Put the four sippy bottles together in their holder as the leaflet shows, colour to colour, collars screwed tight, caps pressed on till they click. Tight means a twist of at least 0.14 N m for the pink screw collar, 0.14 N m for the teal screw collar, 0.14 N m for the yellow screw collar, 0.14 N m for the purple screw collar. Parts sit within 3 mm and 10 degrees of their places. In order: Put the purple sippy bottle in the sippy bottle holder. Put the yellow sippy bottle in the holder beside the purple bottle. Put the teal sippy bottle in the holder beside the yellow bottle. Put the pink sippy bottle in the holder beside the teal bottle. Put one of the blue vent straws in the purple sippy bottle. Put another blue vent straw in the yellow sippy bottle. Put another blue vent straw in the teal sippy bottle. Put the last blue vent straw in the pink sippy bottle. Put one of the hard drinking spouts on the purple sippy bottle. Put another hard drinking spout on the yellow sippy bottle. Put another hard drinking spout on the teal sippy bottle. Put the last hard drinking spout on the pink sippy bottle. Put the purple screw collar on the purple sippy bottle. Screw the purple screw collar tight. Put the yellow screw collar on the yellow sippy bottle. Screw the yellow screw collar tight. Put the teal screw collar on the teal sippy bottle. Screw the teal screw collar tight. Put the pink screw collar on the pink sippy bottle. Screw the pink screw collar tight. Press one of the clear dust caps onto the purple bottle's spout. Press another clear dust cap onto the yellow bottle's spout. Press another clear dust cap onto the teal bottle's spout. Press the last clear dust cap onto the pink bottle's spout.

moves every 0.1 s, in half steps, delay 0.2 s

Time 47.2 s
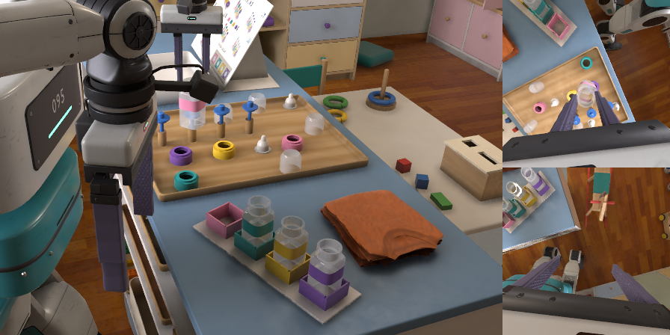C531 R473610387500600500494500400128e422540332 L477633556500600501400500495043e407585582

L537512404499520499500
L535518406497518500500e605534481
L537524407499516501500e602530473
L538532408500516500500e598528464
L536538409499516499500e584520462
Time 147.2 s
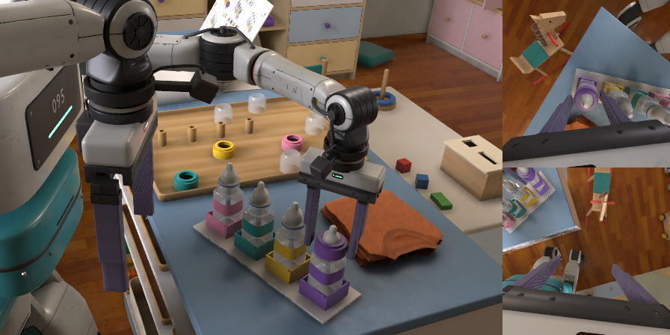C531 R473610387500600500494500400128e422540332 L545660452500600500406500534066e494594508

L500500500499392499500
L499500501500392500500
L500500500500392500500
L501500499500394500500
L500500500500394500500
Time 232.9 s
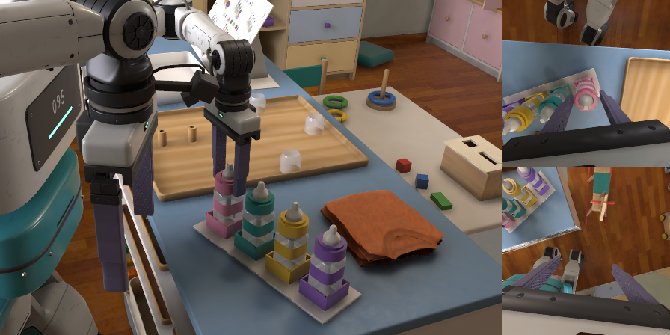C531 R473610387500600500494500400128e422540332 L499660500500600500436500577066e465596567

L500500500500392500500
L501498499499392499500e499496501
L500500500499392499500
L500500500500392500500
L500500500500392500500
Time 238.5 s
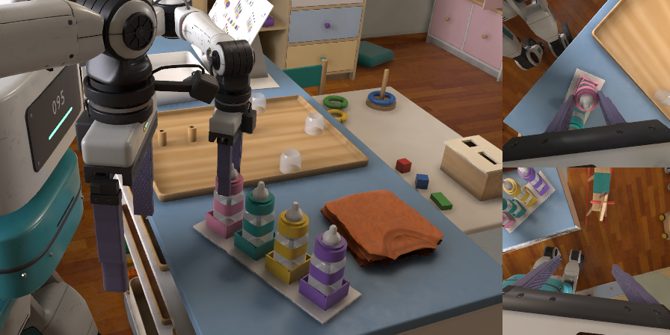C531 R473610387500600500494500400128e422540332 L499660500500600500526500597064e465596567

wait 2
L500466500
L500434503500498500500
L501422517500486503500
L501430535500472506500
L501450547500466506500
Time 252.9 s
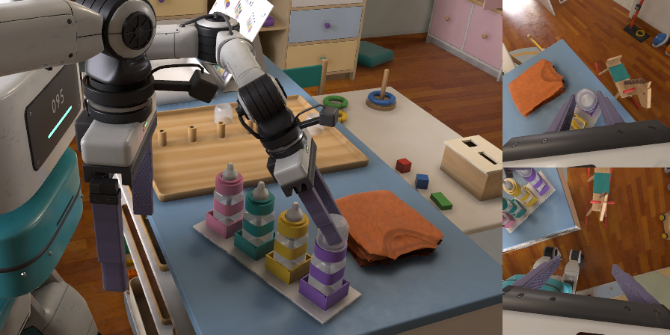C531 R472610387500600500494500400128e422540332 L546649452552585493486500401052e491595529

L500510500
L500500500
L500488500
L499478499
L499480499
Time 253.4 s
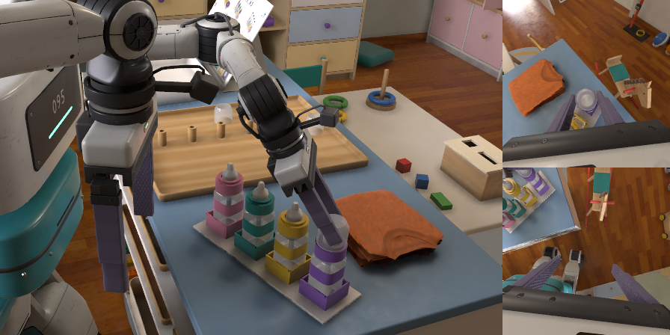C531 R473610387500600500494500400128e422540332 L546649452551586493486500401052e491594529

L500492500
hold
hold
L500508500
L500518500
L500518500
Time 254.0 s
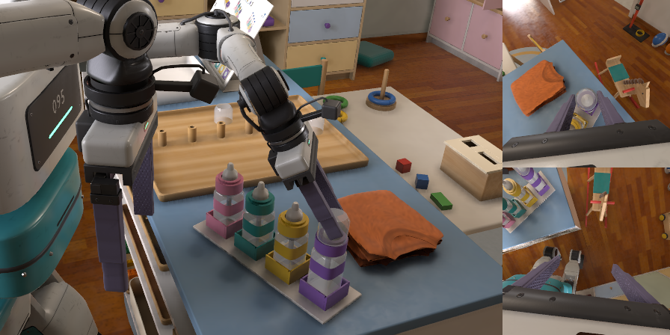C531 R473610387500600500494500400128e422540332 L546646452551586493486500401052e491593529

L500510500500500500512
hold
hold
hold
hold
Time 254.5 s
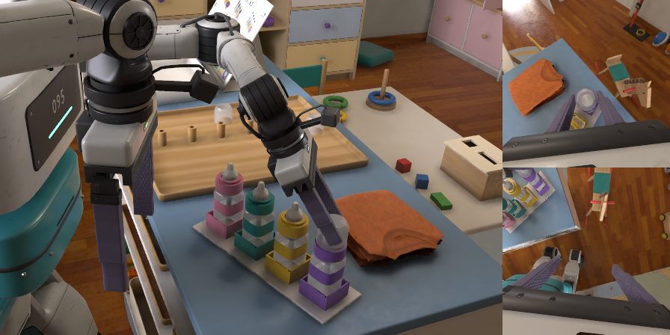C531 R473610387500600500494500400128e422540332 L546649452551586493486500401064e491595529

hold
L500468500
L500440506
L501444541500496500503
L502466579500492500500
L503488602500490500500e468494576
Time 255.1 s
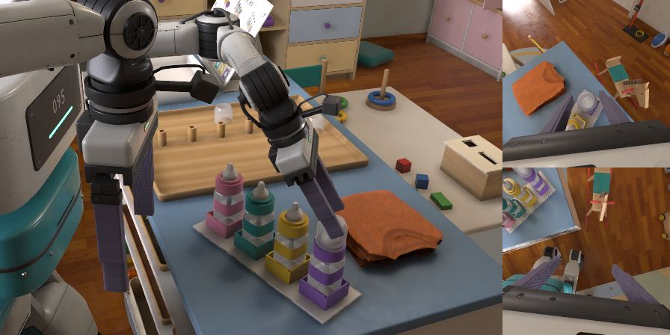C531 R473610387500600500494500400128e422540332 L546643452551586493486500401064e491592529

L504506607500490500500e462500576
L504516607501490501500e458508575
L504518610501488501500e455508569
L505516609500488500500
L504518607500488500500
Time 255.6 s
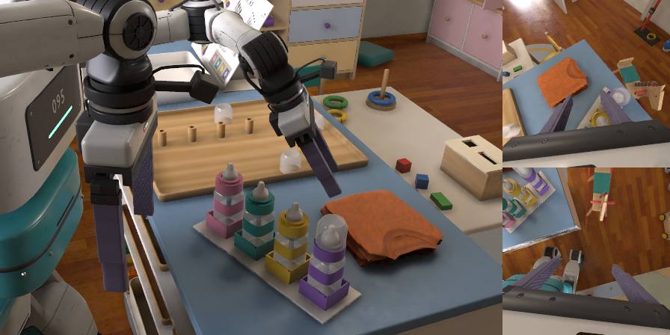C531 R473610387500600500494500400128e422540332 L547640478552586497495500400067e482591548

L504518607500490500500
L504518610501490501500
L504516610501488501500
L502516609500488500500
L504516607500490500500
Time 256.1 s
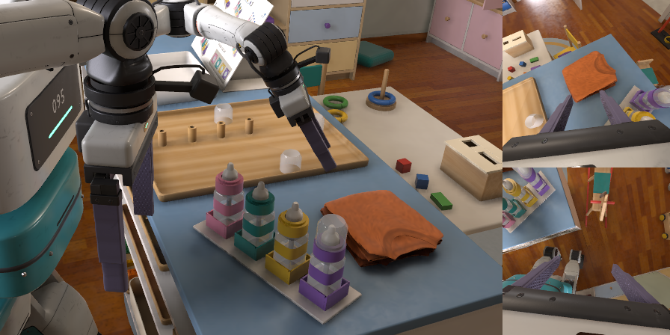C531 R473610387500600500494500400128e422540332 L548645508552586503505500400067e467594565

L504518610500490500500
L504516610500488500500e454498528
L505516609500488500500e459494522
L504516607500488500500
L502518609501490499500
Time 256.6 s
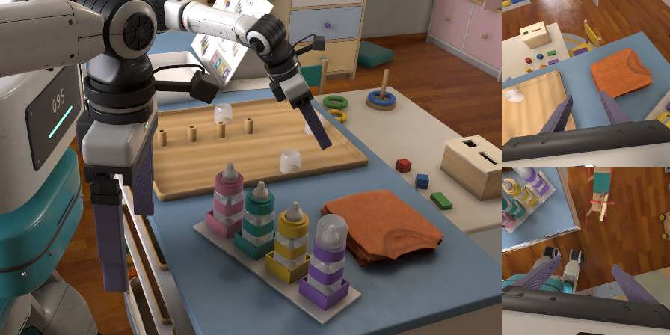C531 R473610387500600500494500400128e422540332 L549650541551586508517500401067e450595576

L502516609501490499500
L502516609500488500500
L504516607501488501500
L504516607501490501500
L504520607501490499500
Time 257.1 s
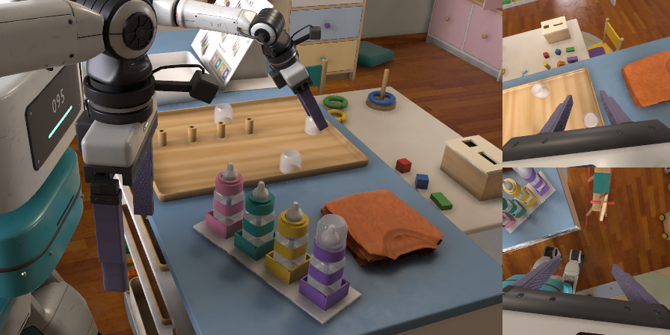C531 R473610387500600500494500400128e422540332 L550654568550586513526499403067e444596579

L502524609501488499500
L502530606500490500500
L505534600500490500500
L504536586501492499500
L503534566501494499500
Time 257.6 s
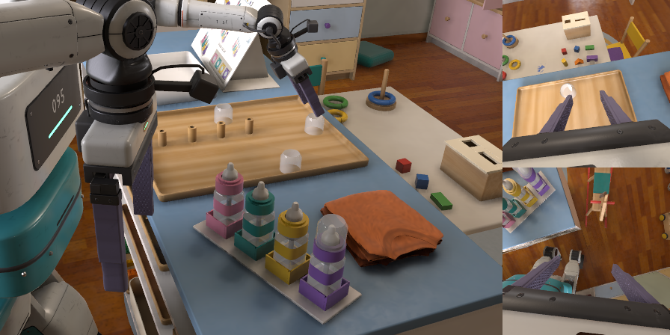C531 R473610387500600500494500400128e422540332 L551660597548586517535500406067e444598579

L501520538
hold
hold
hold
L519512509
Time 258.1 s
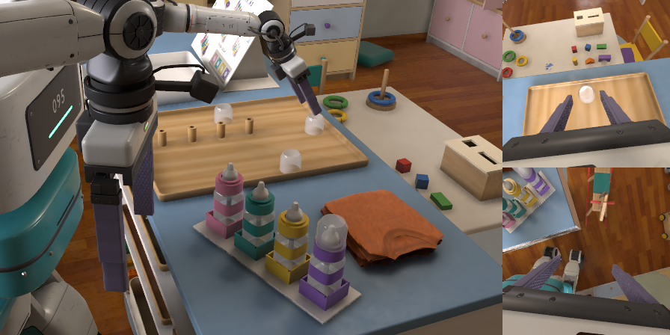C531 R473610387500600500494500400128e422540332 L551667612547586519539500408067e448600577

L535524515
L530542508
L513552503
L503548503e512512489
L499534501
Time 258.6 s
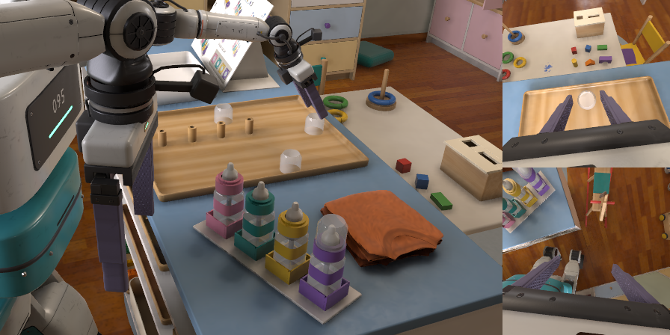C531 R473610387500600500494500400128e422540332 L556672614547586519539500408067e455603573

L500516500
hold
hold
L500500500500500500481
hold
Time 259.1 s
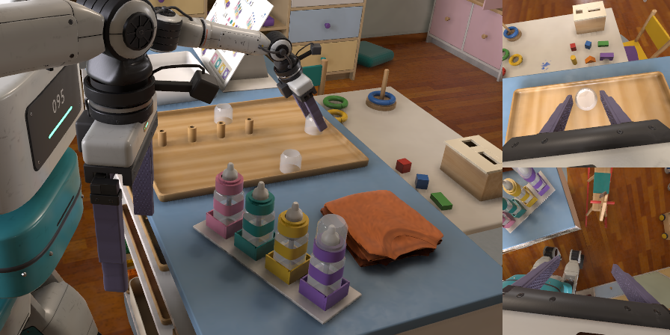C531 R473610387500600500494500400128e422540332 L556680614547586520539500408067e457605571

hold
hold
hold
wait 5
L500468500500500500497
L501434499
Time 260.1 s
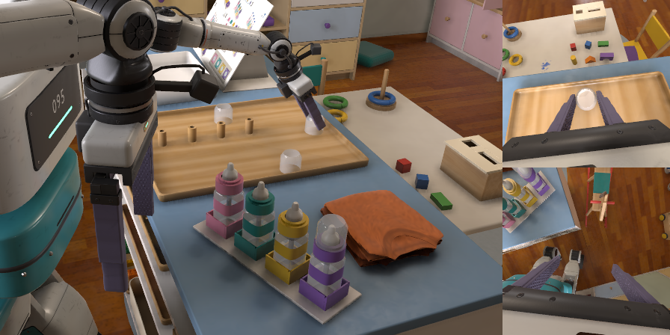C531 R473610387500600500494500400128e422540332 L556680614547586520539500408050e457605571

L498408496
L497396492
L495392488500502500500
L493394478
L488400462500504500500
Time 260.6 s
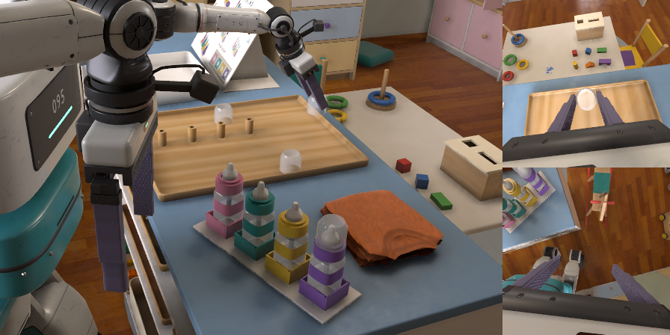C531 R473610387500600500494500400128e422540332 L556662613548586520539500408049e454599574

L482412444500506500500
L476438425499506501500
L470464407499508501500
L468486397499510501500
L467500393499512501500
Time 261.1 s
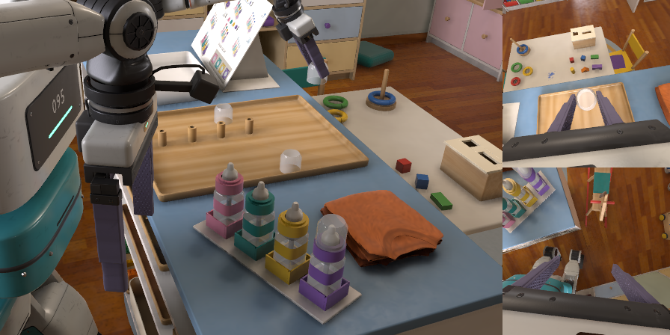C531 R473610387500600500494500400128e422540332 L552637601549586518535500406049e446592578

L465504392499512501500
L465504392499512501500
L465504392499510501500
L465504392499510501500
L466504390497512500500
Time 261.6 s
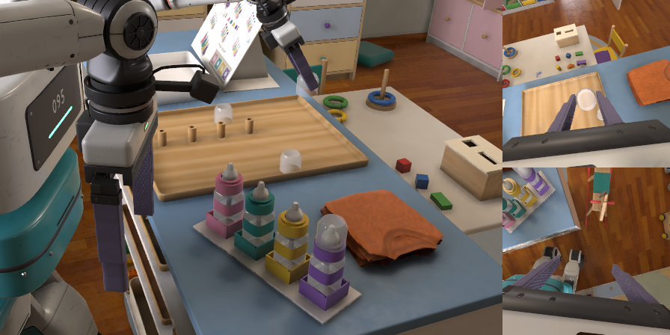C531 R473610387500600500494500400128e422540332 L543635572550585514526501403049e438593580

L466504390496512502500e510492495
L465504392497512503500e517490493
L465502392499512501500
L465504392499510501500
L465502392499510501500
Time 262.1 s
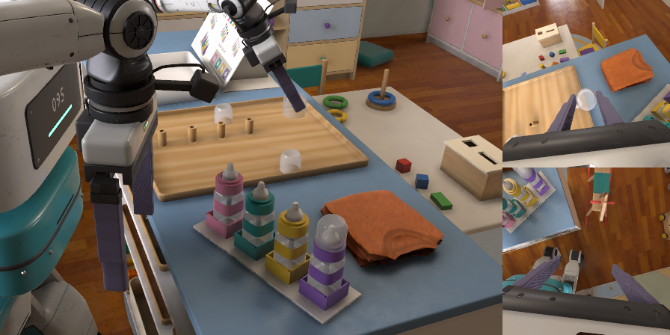C531 R473610387500600500494500400128e422539332 L533635543551585509516500401049e439592580

L465502392499512501500
L465502392499512501500
L465502394499510501500e562482467
L465504394499510501500
L465504394499510501500
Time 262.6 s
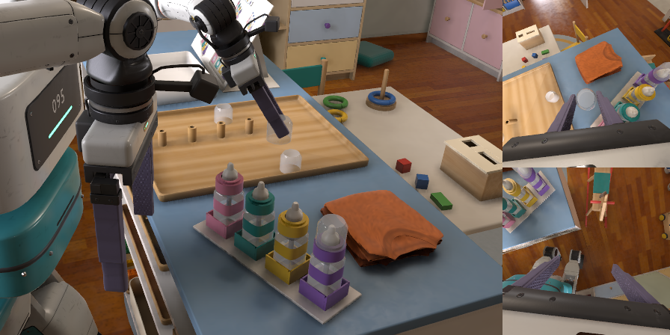C531 R473610387500600500494500400128e422540332 L524635514552585504507500400049e451591575

L465508394499510501500
L465508394500508500500
L465506394500508500500
L470506407500508500500e563484423
L476506428499506501500
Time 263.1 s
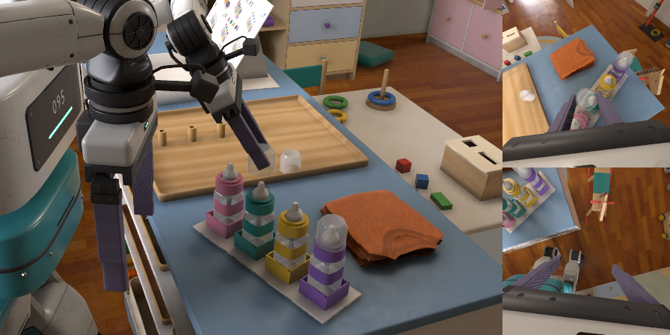C531 R473610387500600500494500400128e422540332 L514637485552586499498500400049e472587560

L486504458
hold
hold
hold
hold
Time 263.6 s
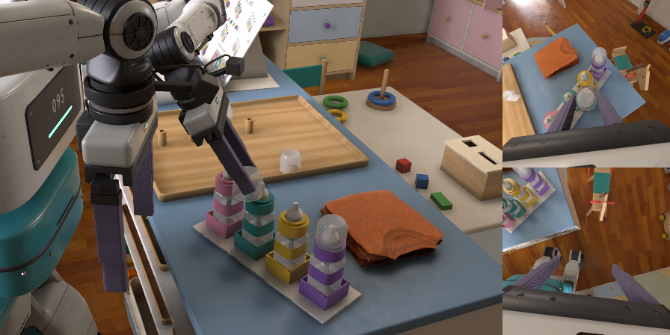C531 R473610387500600500494500400128e422540332 L509638469551586497495500400049e482584546

hold
hold
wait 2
L525500498
L554502497
L576504495
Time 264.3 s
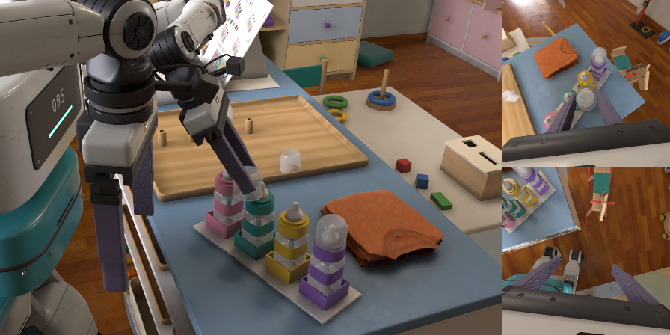C531 R473610387500600500494500400128e422540332 L510638469551586497494500400049e482584546

L582506495
L571518496
L551532497
L528540498
L510542498
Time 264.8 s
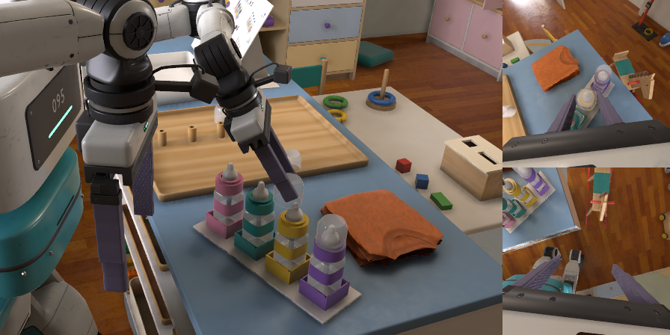C531 R473610387500600500494500400128e422540332 L529641468551586497494500400049e483587545

L500532500
L500520500e499500501
L500508500e499494501
Le500500500
hold
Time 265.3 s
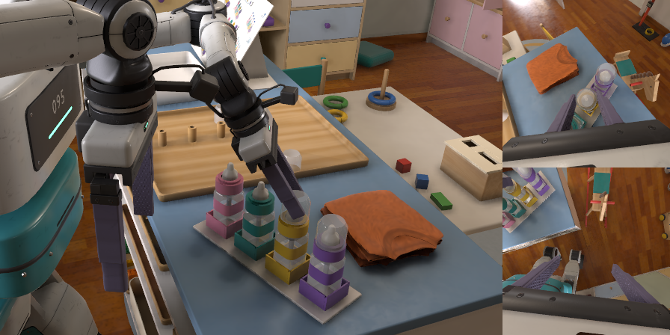C531 R472610387500600500494500400128e422540332 L531649468551586497494500400050e484591544

hold
L500506500500500500490
L500510500
L499516501
L499522501
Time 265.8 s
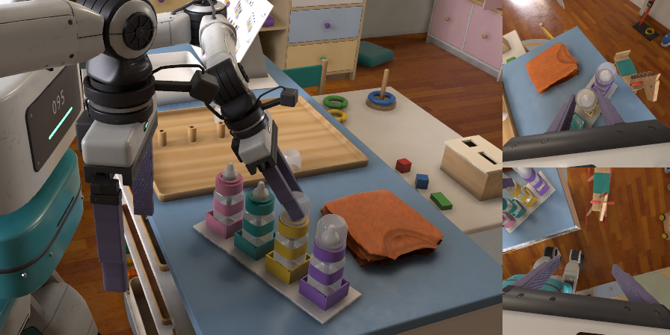C531 R473610387500600500494500400128e422540332 L531649468551586497494500400051e484592544

L499522501
L499520499
L500510500
L499498501
L499486501
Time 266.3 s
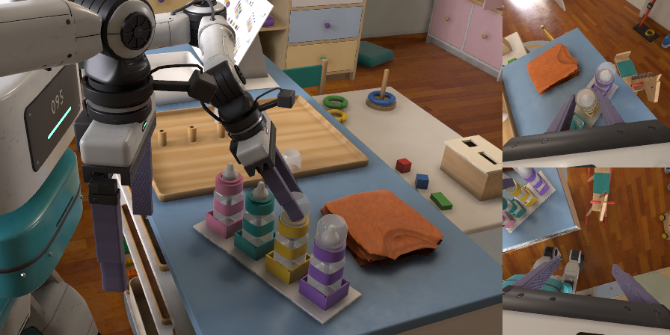C531 R472610387500600500494500400128e422540332 L531650468553585497494500400051e484592544

L500478500
L499482499
hold
hold
hold
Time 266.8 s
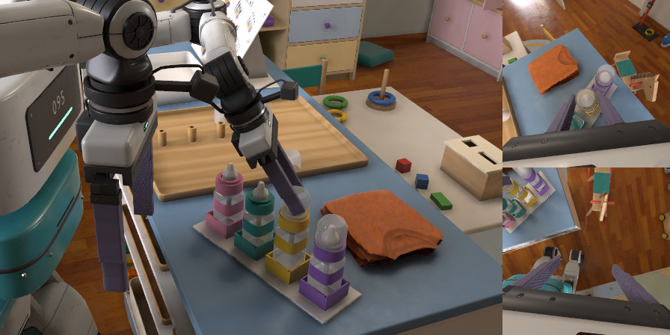C531 R473610387500600500494500400128e422540332 L531646468551586497494500400051e484590544

hold
L500508500
L500518500
L500516500
L500510500500500500512
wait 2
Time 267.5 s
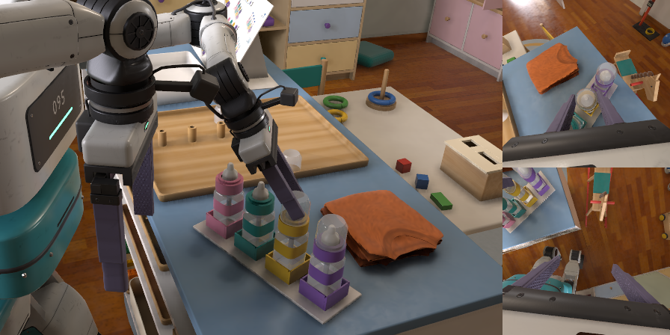C531 R473610387500600500494500400128e422540332 L531649468551586497494500400051e484592544

hold
hold
hold
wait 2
L500468500
L496440507500502500503
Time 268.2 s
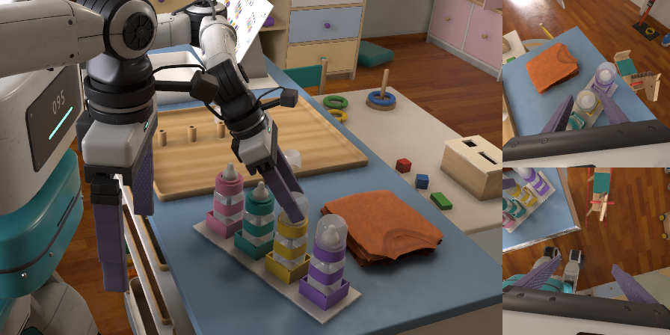C531 R473610387500600500494500400128e422540332 L531650468551586497494500400063e484592544

L488444540500504503500
L479470578500504506500
L473496599501506508500e430498591
L472512604501508508500
L471518605502508507500
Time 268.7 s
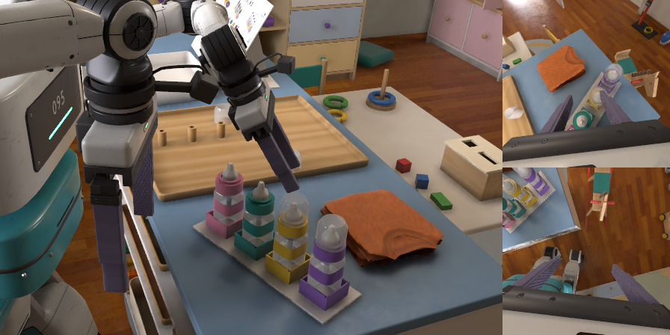C531 R473610387500600500494500400128e422540332 L528639480549587496491500400066e478588552

L471522605502506507500
L471522605502506507500
L471522605502508507500
L471522605502508507500
L471522605502506507500
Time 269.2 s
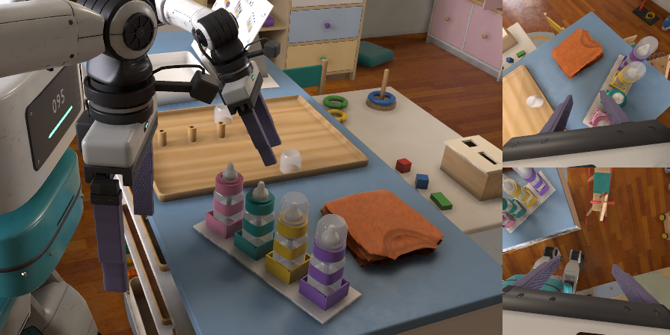C531 R473610387500600500494500400128e422540332 L519645511542590493483500401066e447593577

L471522605503506508500
L471522605503508508500
L472522604502508507500
L471522605502506507500
L471520605503506508500
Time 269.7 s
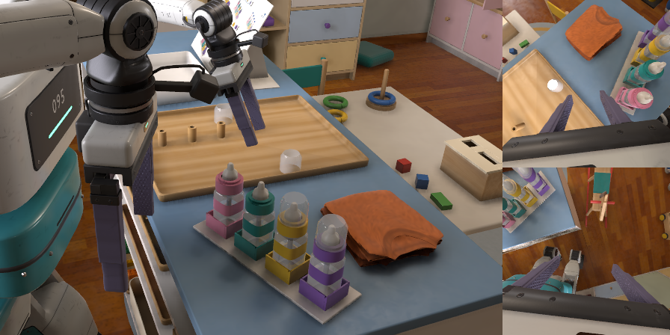C531 R473610387500600500494500400128e422540332 L512651537536593491477500403066e427594583

L471520605503508508500e452506500
L472522606502508507500e460506500
L472522606502506507500e467502501
L471520605505506507500e476498500
L471522605505508507500e484500500
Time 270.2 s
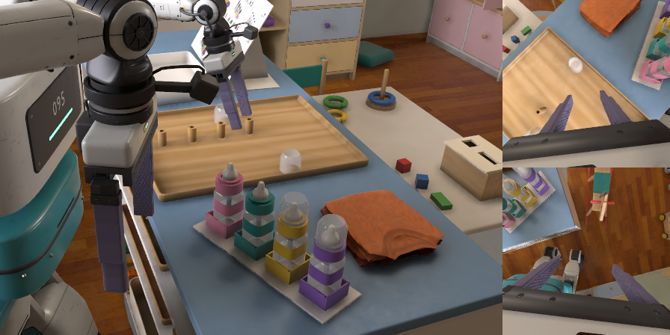C531 R473610387500600500494500400128e422540332 L503657569529595490470499405066e409595583

L471522605505508507500e494500500
L471520605503506508500e501500501
L471520605503506508500e510500501
L472522606505508507500e517500502
L472522606505508507500e526500501
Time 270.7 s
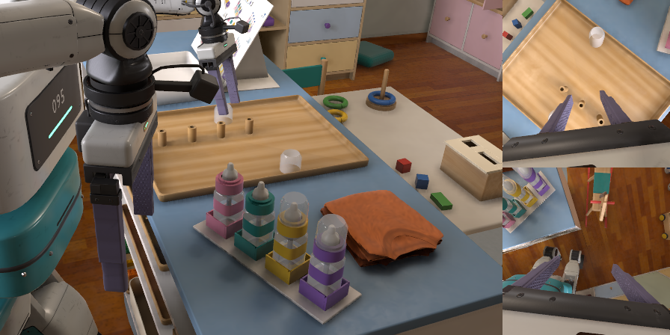C531 R473610387500600500494500400128e422540332 L496662595522597491464499407066e408595583

L472520604505508507500e533500502
L474518592506506505500e537502501
L479516575504504504500
L488508543
L498502514
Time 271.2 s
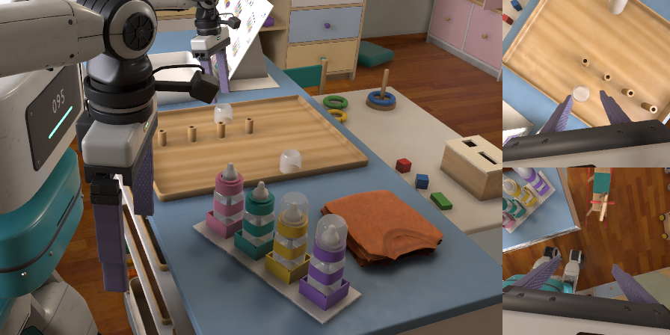C531 R473610387500600500494500400128e422540332 L488667621517598492458499409066e415595583

hold
L503500500501500501500
hold
hold
L516512491
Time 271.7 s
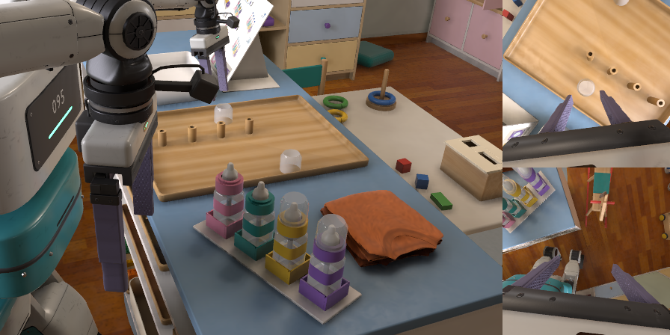C531 R473610387500600500494500400128e422540332 L488668625516598492457500410066e419595583

L532526483
L527542484
L512550495
L503546500
L500534500
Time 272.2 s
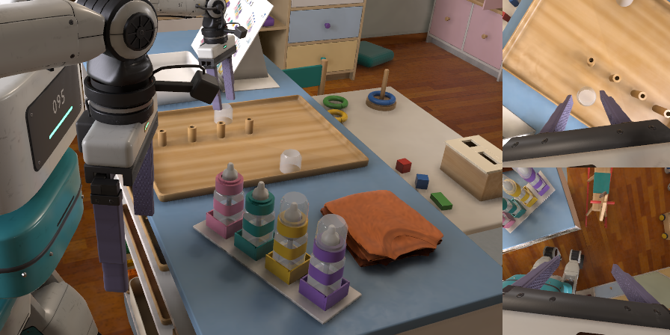C531 R473610387500600500494500400128e422540332 L493675622515599493457500410066e422595583

L500518500
hold
hold
L500500500500500500481
hold
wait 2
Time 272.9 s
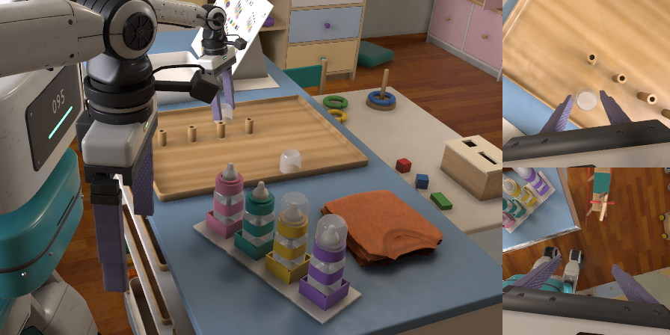C531 R473610387500600500494500400128e422540332 L493681622515599493457500410066e424596583

hold
hold
L500500500500500500496
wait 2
L500468500
L500436500
L500412497
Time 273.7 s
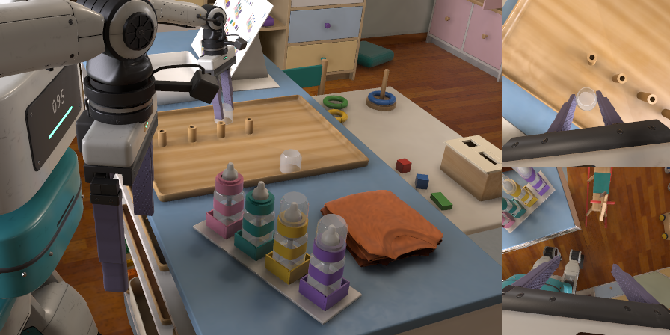C531 R473610387500600500494500400128e422540332 L493681622515599493457500410049e425596583

L501402493
L501396487
L501396477
L503402463
L504412450
